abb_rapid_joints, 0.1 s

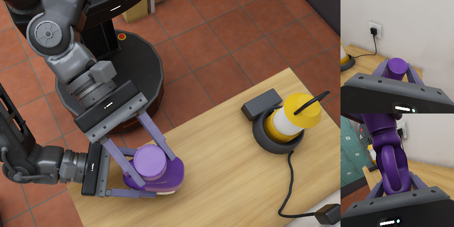R joints 1 51 -19 87 -87 -62 41, 699 -89 69, 52 81 -25, 84 -54 0, 73. L joints -39 49 2 79 87 -55 -79, 710 -85 216, 88 18 -44, 19 -98 -1, 57. Torso joints 535. Camera 793 -115 687, -30 20 -93, 49 87 3
T_ROB_R: MoveAbsJ [0.6,50.9,-18.8,86.8,-86.6,-62.1,40.5], vmax, fine, tool0;
T_ROB_R: g_MoveTo 73.3;
T_ROB_L: MoveAbsJ [-38.6,49.5,2.0,78.6,87.5,-55.0,-78.9], vmax, fine, tool0;
T_ROB_L: g_MoveTo 56.6;
Set_torso [535.0];

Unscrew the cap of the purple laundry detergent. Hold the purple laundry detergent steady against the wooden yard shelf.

T_ROB_R: MoveAbsJ [0.2,51.0,-18.9,86.5,-86.9,-61.5,40.6], vmax, fine, tool0;
T_ROB_R: g_MoveTo 63.3;
T_ROB_L: MoveAbsJ [-41.1,57.6,2.1,66.1,93.0,-66.2,-79.8], vmax, fine, tool0;
T_ROB_L: g_MoveTo 46.8;
